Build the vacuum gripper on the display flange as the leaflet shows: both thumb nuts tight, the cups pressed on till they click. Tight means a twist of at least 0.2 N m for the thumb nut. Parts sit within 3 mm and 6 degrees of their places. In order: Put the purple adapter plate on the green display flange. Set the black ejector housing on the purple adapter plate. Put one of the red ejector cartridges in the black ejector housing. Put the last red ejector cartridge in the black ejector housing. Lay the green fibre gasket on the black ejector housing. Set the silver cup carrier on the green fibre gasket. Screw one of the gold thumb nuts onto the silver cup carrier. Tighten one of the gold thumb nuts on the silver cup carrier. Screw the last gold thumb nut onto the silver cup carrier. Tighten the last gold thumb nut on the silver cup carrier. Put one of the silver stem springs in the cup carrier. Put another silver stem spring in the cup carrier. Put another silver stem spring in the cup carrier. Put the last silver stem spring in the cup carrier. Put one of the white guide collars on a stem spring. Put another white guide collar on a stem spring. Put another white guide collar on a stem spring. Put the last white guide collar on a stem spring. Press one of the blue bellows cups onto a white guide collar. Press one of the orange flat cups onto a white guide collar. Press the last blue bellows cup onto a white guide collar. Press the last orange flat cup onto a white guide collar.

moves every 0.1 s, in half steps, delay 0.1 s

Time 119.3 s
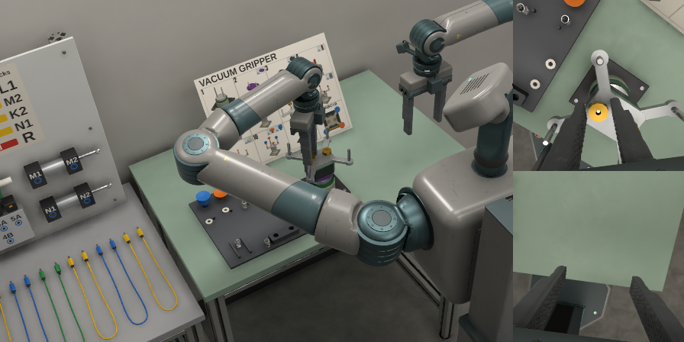C542 R577800608500600500589500545084e659728631 L502810596500600500526500597032e440752538

L502498499500358500500
L502498499500358500500
L501498497498358501500e504480499
L501498497498358501500
L501498497498358501500
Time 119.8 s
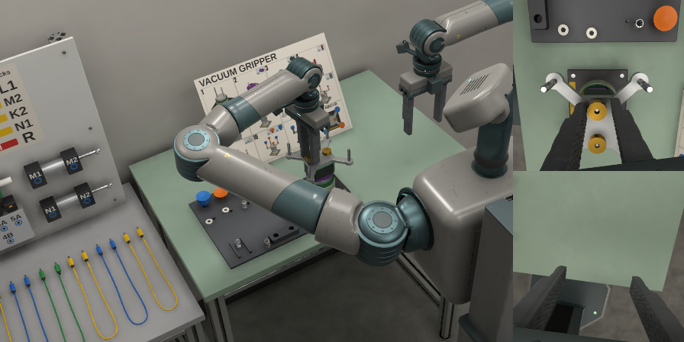C542 R577800608500600500589500545084e659728631 L502810596500600500434500575032e441748537

L504498499500360500500e506476498
L501498497501360502500
L501498497501360502500
L501498497500358500500
L502498499500358500500e506478498
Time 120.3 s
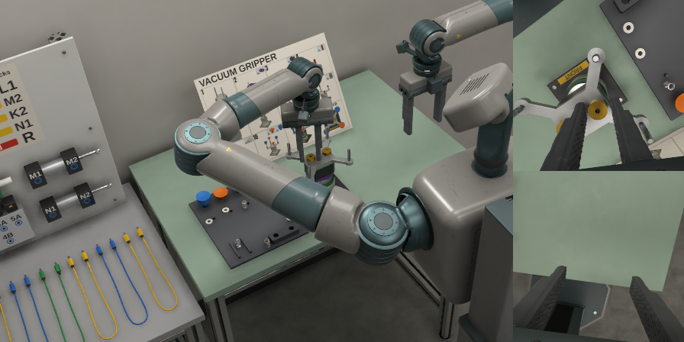C542 R577800608500600500589500545084e659728631 L502810596500600500401500487032e441743537

L502498499500358500500
L502498499500358500500
L501498497500360500500e507474495
L501498497500360500500
L501496497500360500500
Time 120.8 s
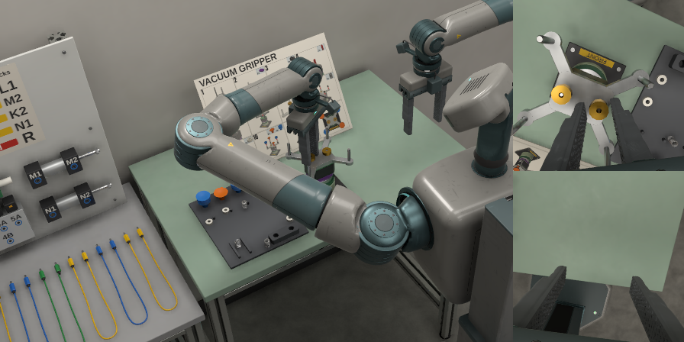C542 R577800608500600500589500545084e659728631 L502811596500600500456500410032e442739536

L502496499500382500500
L502498499500424500500
hold
L501498497500488500500
L501498497
